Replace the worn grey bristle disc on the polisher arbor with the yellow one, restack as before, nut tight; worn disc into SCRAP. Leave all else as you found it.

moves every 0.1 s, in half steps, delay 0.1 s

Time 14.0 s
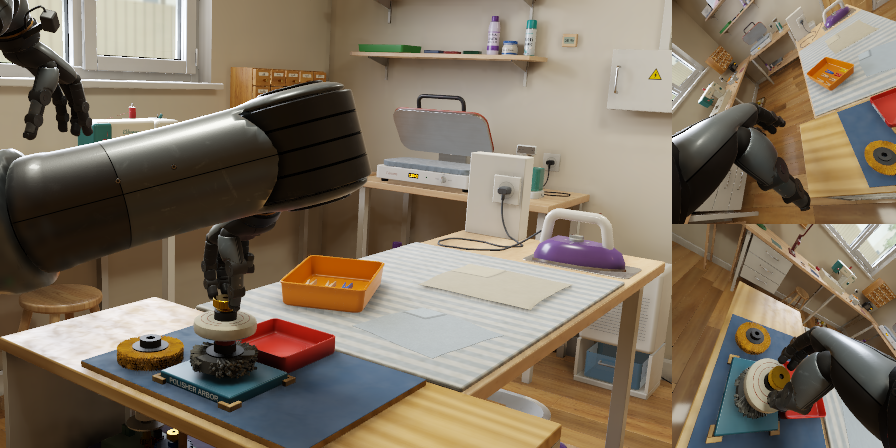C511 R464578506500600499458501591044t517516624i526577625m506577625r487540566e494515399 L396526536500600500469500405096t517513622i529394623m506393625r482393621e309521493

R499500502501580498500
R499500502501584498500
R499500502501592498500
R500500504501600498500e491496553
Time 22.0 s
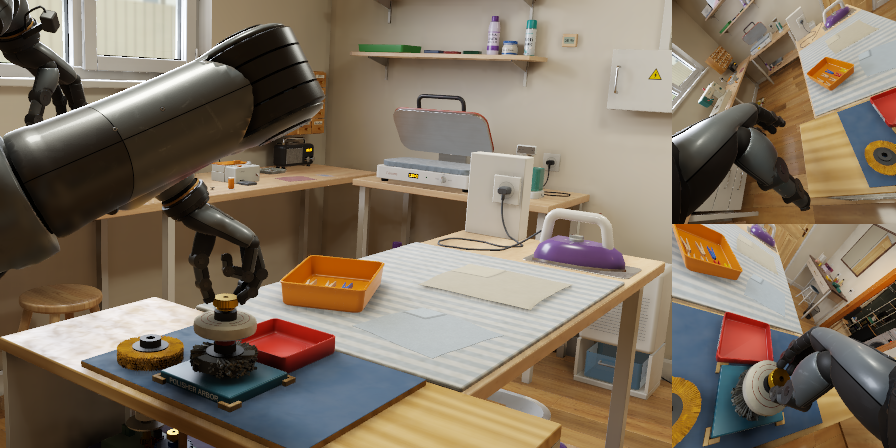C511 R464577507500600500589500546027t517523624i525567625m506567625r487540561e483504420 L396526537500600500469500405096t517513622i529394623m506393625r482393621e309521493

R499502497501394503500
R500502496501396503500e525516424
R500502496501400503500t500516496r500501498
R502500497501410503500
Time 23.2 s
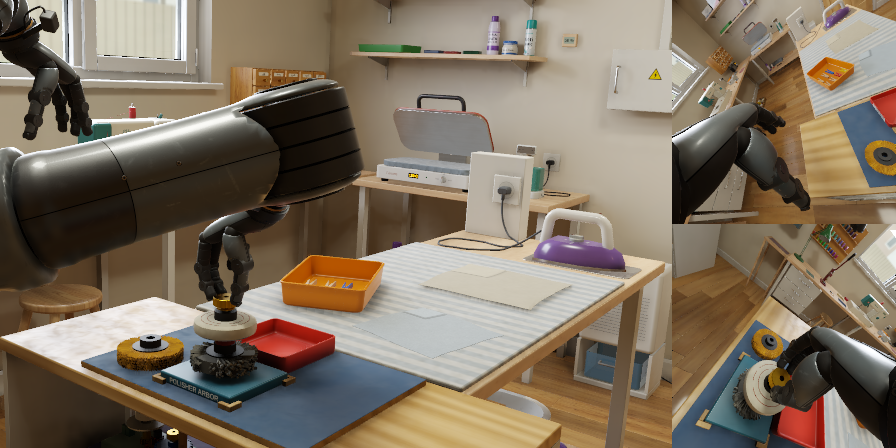C511 R464577506501600500420501560027t517524623i525568624m506568625r487542557e493515405 L396526536500600500469500405096t517513622i529394623m506393625r482393621e309521493

R501498498499394502500
R502498501498394503500
R502498501498398503500t500511498i500494499m500492498r500501500
R500498500499418502500t500504499i500498499m500497499e459516576
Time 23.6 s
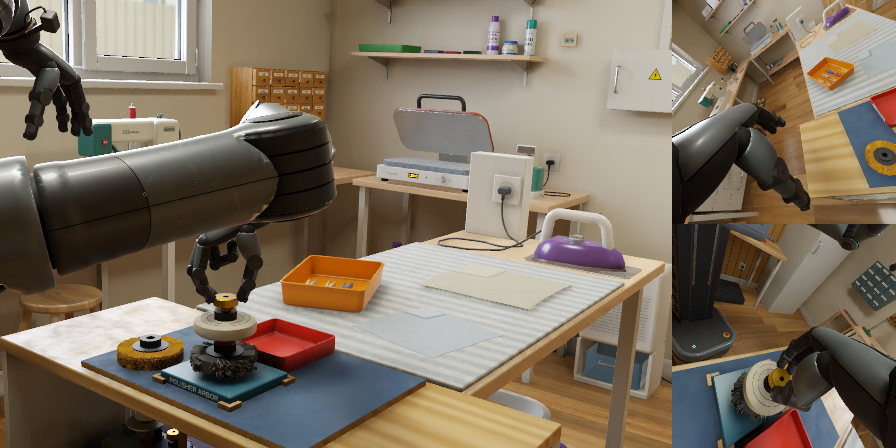C511 R464577506500600501401501484027t516524623i525568624m506568625r487542557e488523423 L396526536500600500469500405096t517513622i529394623m506393625r482393621e309521493

R500498500497444501500t500499500i500501500m500501500r500499500
R500498500497470501500t500499500r500499500
Rt500498500i500502500m500502500
Rt500498500i500502500m500502500
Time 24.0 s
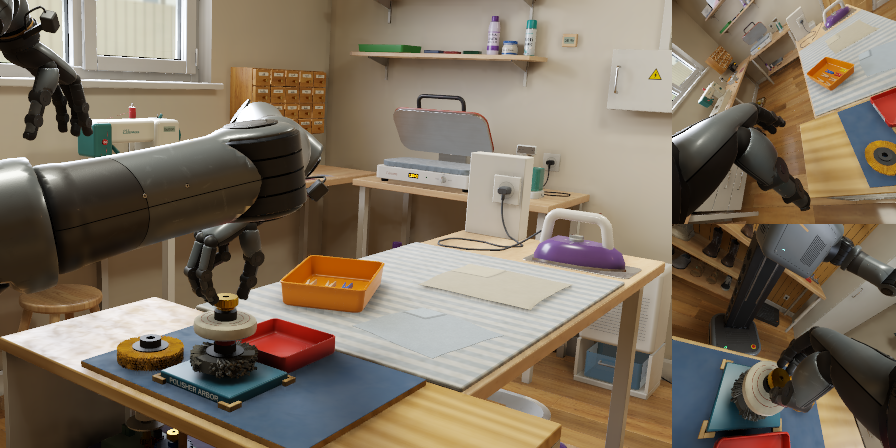C511 R465577506500600500413500450031t517522623i526569624m506570625r487542557e481525434 L396526537500600500469500405096t517513622i529394623m506393625r482393621e310521493

Rt500495500i501506500m500507499r500500502
Rt500495500i501506500m500507499r500499505
Rr500499505
Ri500502500m500502500r500499506
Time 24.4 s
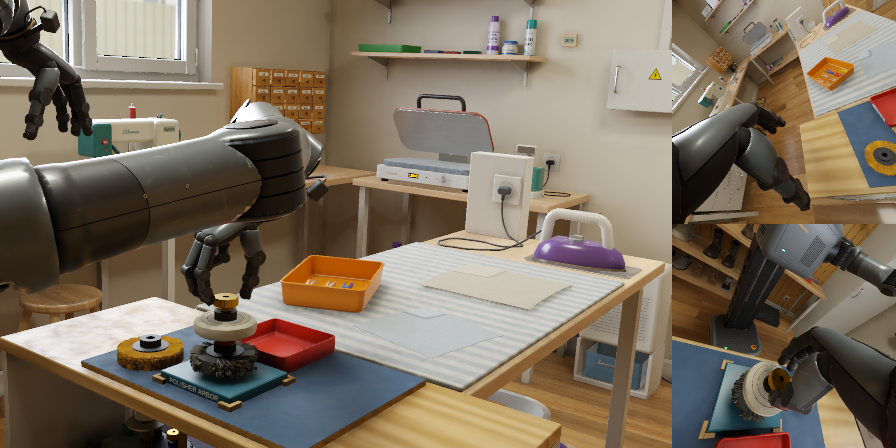C511 R465577506500600500413500451042t517518623i526575624m506577625r487541560e481525435 L396526536500600500469500405096t517513622i529394623m506393625r482393621e310521493

R500500500500502500500r500500505
R500500500501516498500r500500504
R498500499501538498500
R499500497500570500500e536486445
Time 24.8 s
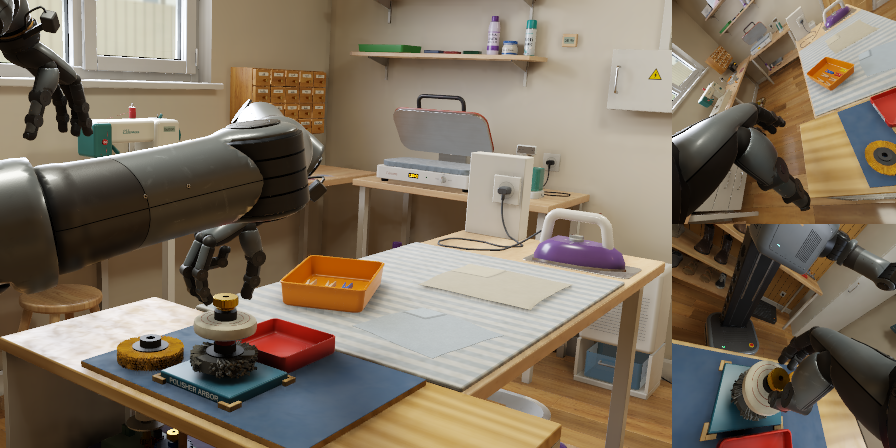C511 R464577506501600500409501459044t516516623i526576624m506578625r487540566e482525434 L396526537500600500469500405096t517513622i529394623m506393625r482393621e309521493

R501500498500594500500
R501500498500604500500e541474406
R499500497500608500500
R498498499500608500500
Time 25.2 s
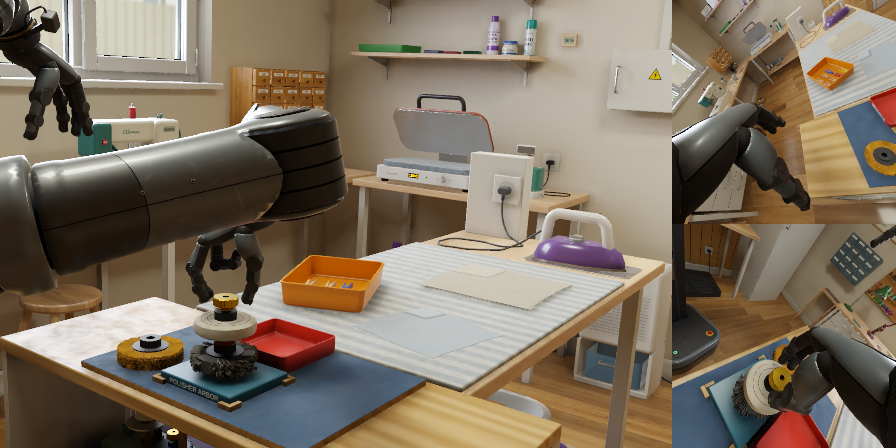C511 R465578506501600499404501528044t516516623i526576624m506578625r487540566e490521418 L396526536500600500469500405096t517513622i529394623m506393625r482393621e309521493

R498500499501604498500e509462419
R499500502503594499500
R499498502503582499500
R500500500500576500500
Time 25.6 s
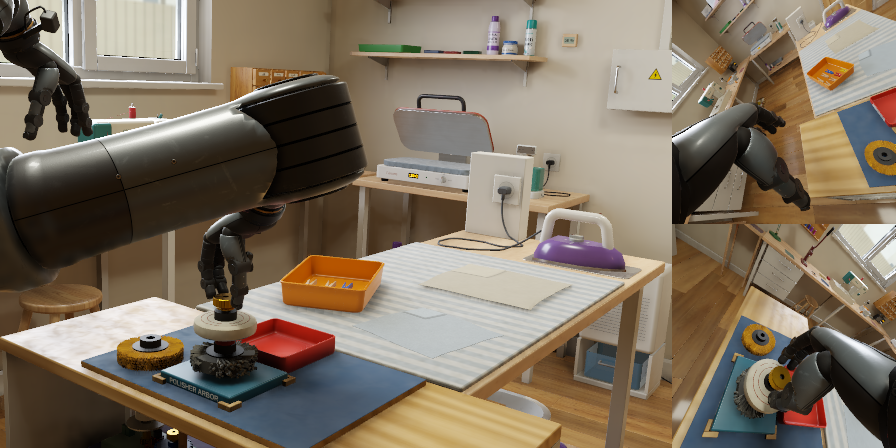C511 R464578506501600499449501586044t516516623i526576624m506578625r487540566e493514401 L396526536500600500469500405096t517513622i529394623m506393625r482393621e310521493

R498500499501576498500
R497500501503576499500
R498498503503582499500
R501500503501592498500e494494534
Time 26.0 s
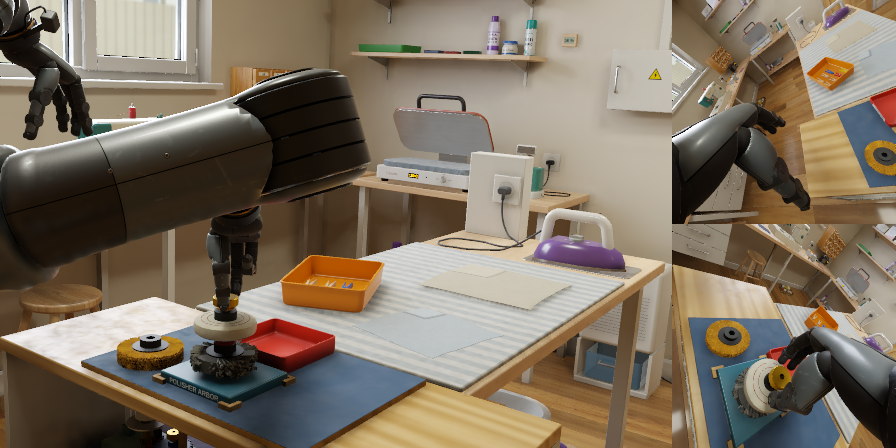C511 R464577506500600499504501600044t516516623i526576624m506578625r487540566e493513397 L396526536500600500469500405096t517513622i529394623m506393625r482393621e310521493

R499500502501600498500
R501498503501606498500
R501500503498608499500e472488588
R501500503498606499500
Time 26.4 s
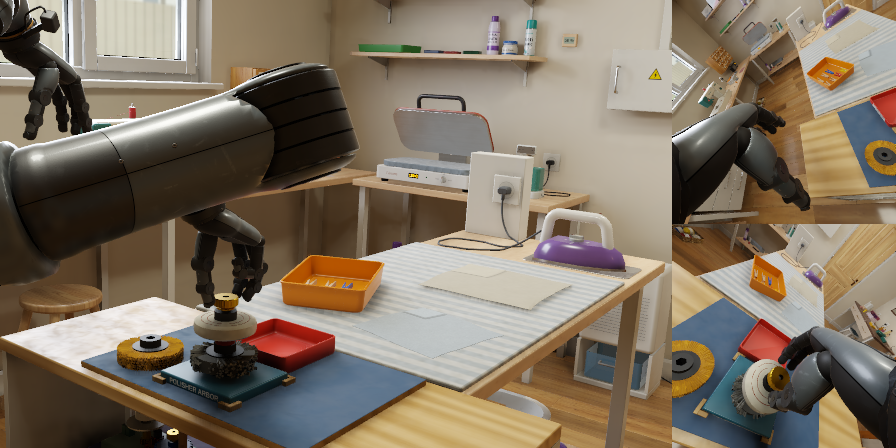C511 R464577506499600500572500569044t516516623i526576624m506578625r487540566e491512407 L396526536500600500469500405096t517513622i529394623m506393625r482393621e310521493

R499498502499606497500t500505500i500496500m500495500
R500500500498608496500e450498589
R500500500497608498500i500496500m500495500
R498498499498608499500t500504500i500496500m500495500e439486573
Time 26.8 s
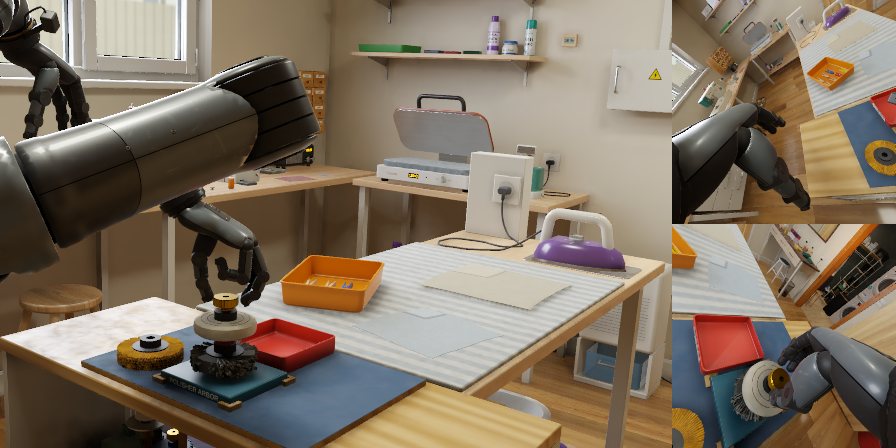C511 R465578507500600501600500495037t516520623i526573624m506573625r487540566e483511426 L396526536500600500469500405096t517513622i529394623m506393625r482393621e309521493

R498498499498596499500t501499500i500496500m500495500e434466558
R498496499498572499500i500496500m500495500e447474540
R498498499500538500500i500496500m500495500
R501498498499498502500t500501500i500501500m500499499
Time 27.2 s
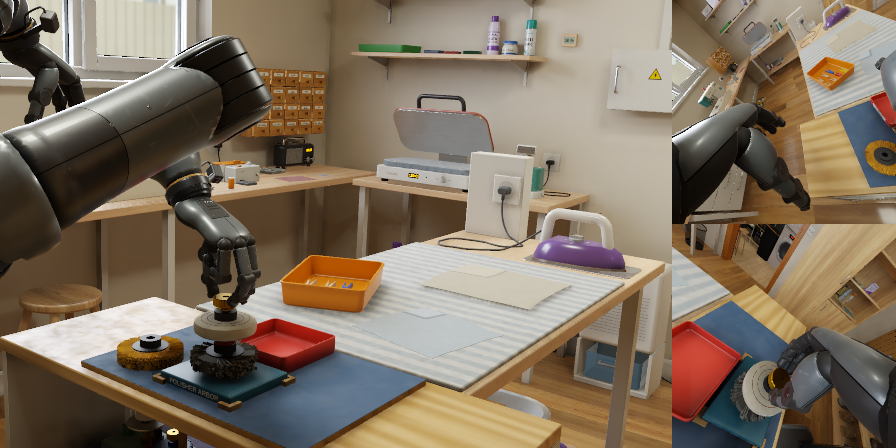C511 R464577506501600500578499437033t517520623i526569624m506569625r487540566e470507439 L395526537500600500469500405096t517513622i529394623m506393625r482393621e309521493

R500500500499458502500t500506499i500498499m500497498r500500499
R497500501500422500500t501512498i500496499m500495498r500500497
R498500499500402500500t501514497i500494499m500493498e541482441
R498500499501394503500r500500497
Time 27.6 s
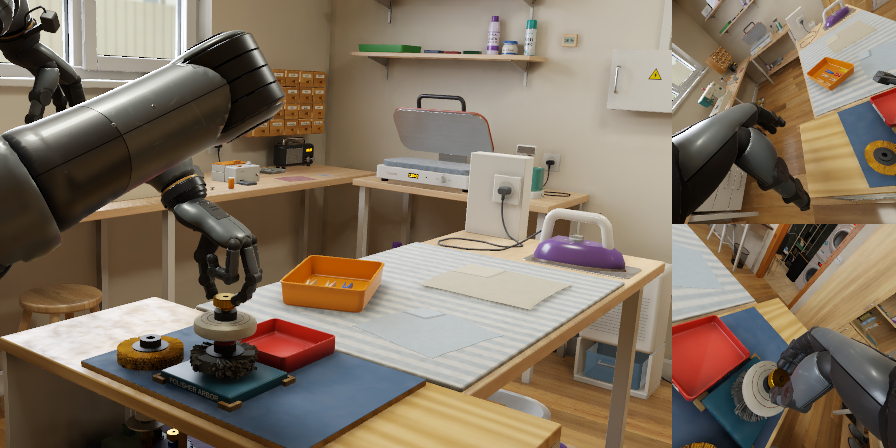C511 R464577507501600500596499473028t518523623i525568624m506568624r487540565e473506435 L396526537500600500469500405096t517513622i529394623m506393625r482393621e310521493

R501500498501394503500t500513498i500494499m500493498r500500497
R501500498501394503500r500500497e549504415
R499500497500392500500r500500497
R499502497502394501500t500513497r500500497
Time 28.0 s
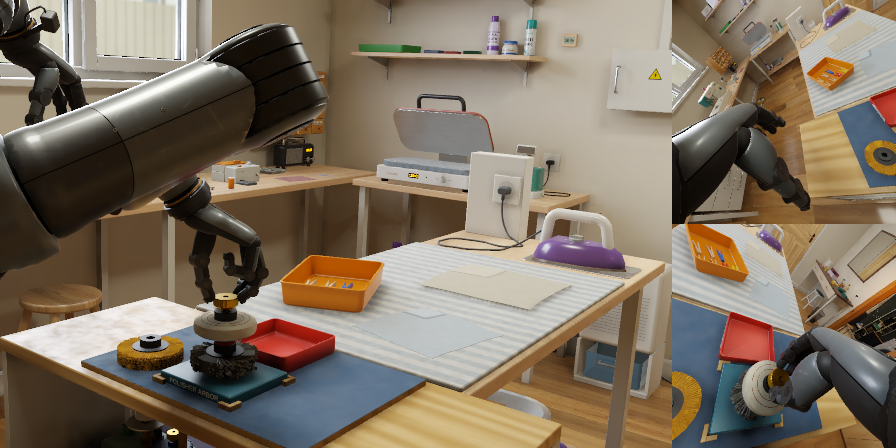C511 R464577507500600500586500551028t518523623i525567624m506567624r487540561e484504418 L396526536500600500469500405096t517513622i529394623m506393625r482393621e309521493

R499502497501394503500e532518417
R500502496501396503500t499512497r500501498
R500502496501402503500
R502502497501414503500
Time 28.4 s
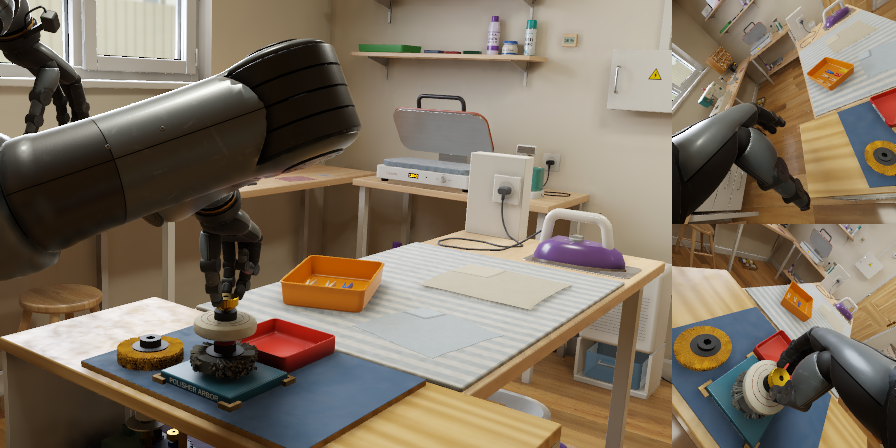C511 R464577506501600500523500597027t518524623i525568625m506568625r487541558e491508401 L396526536500600500469500405096t517513622i529394623m506393625r482393621e309521493

R502502497499424502500m500491497r500501499
R502502497499428502500
R502502497499430502500
R502500497499430502500e503520525
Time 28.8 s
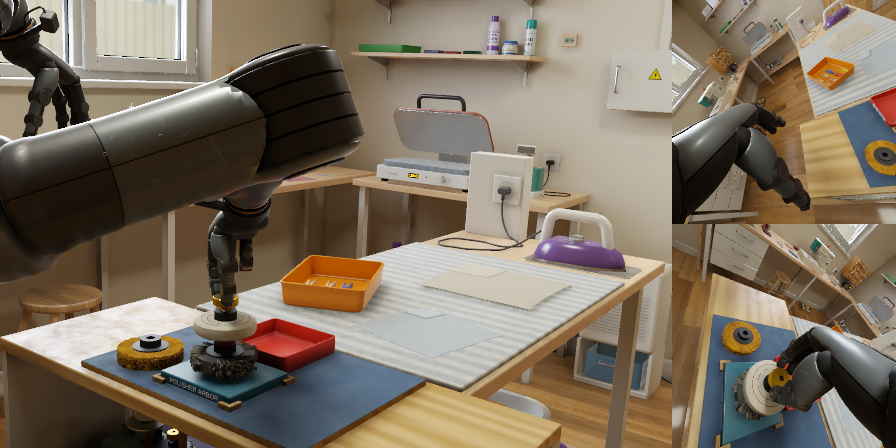C511 R464577506501600500465500594027t517524623i525568625m506568625r487542557e492509398 L396526537500600500469500405096t517513622i529394623m506393625r482393621e309521493

R501500498499424502500e506536536
R501500498498410503500
R502500497498400503500
R501500498498396503500
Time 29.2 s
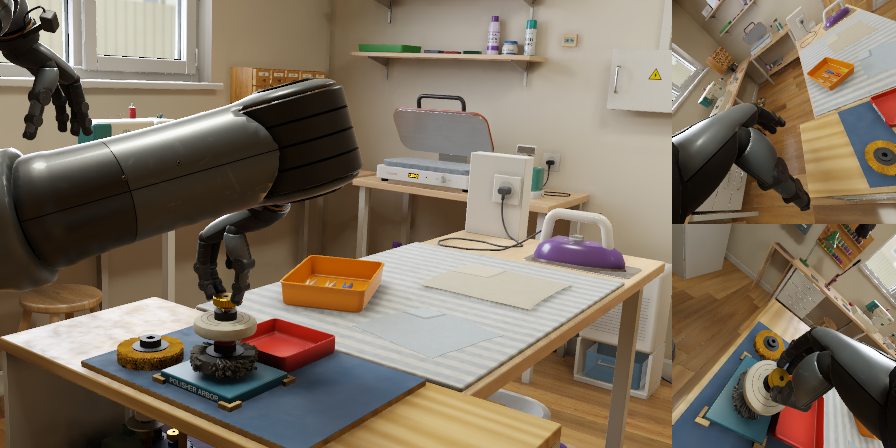C511 R464577506501600500417501555027t517524623i525568625m506568625r487542557e493515406 L396526536500600500469500405096t517513622i529394623m506393625r482393621e309521493

R501500498498394503500e471528594
R501498498499392502500
R500498500499402502500t500507499i500496499m500495498
R500500500499424502500t500501500i500499500m500499500
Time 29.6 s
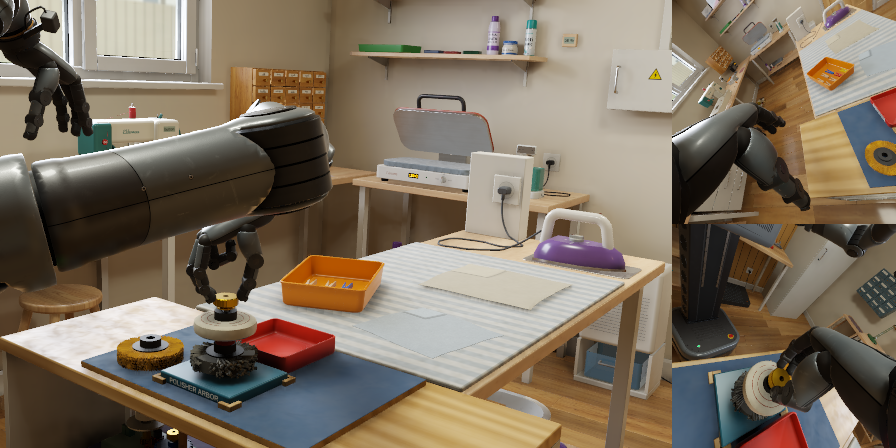C511 R464577506500600501402501479027t517524623i525568625m506568625r487542557e487521425 L396526537500600500469500405096t517513622i529394623m506393625r482393621e309521493

R500498500498458499500t500499500i500501500m500501500
R501498498498498499500t500499500i500502500m500502500e495494504
R501500498500538500500t500499500i500502500m500502500e517484473
R498500499500576500500t500498500i500503500m500503500
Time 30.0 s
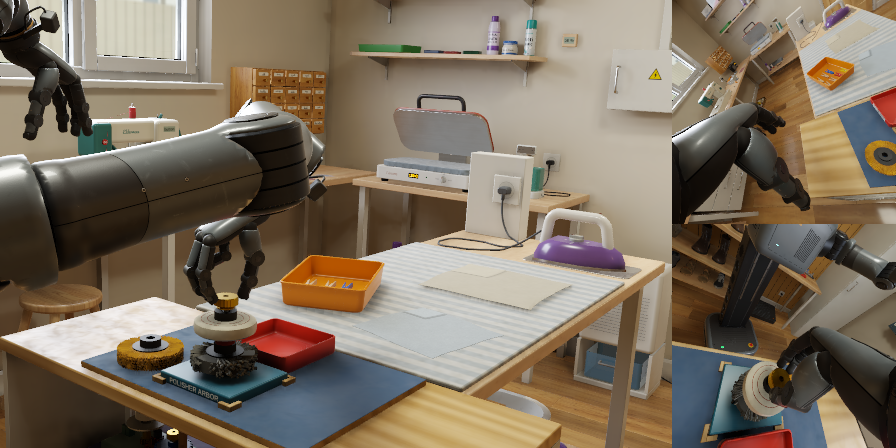C511 R465577506500600500408500460031t517522623i526570625m506570625r487542557e482523433 L396526537500600500469500405096t517513622i529394623m506393625r482393621e309521493

R499500497500600500500t500494500i501507500m500507500r500499503
R499500497500606500500t500494500r500499505
R498500499500608500500t500497500r500499505e529468406
R497500501500608500500r500499506
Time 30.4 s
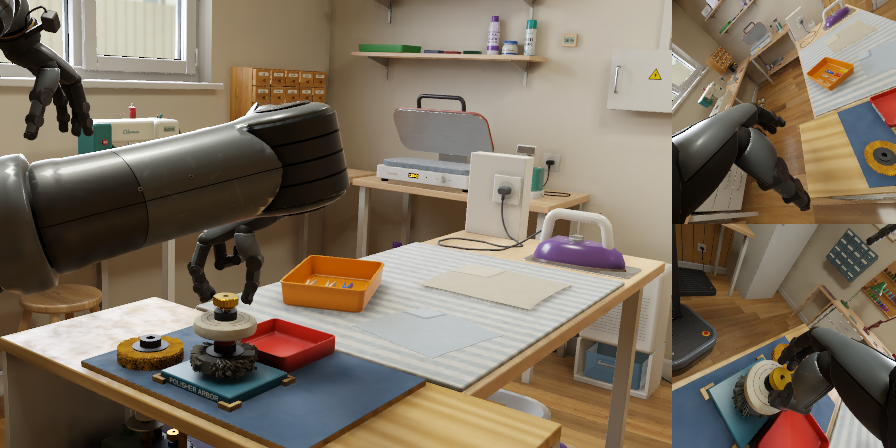C511 R465577505501600499405501531043t517516623i526576625m506577625r487541561e490520417 L396526536500600500469500405096t517513622i529394623m506393625r482393621e310521493

R497498501501604498500r500499505e508464425
R498500499503590499500
R497498501502580501500
R499500502502574501500r500500501
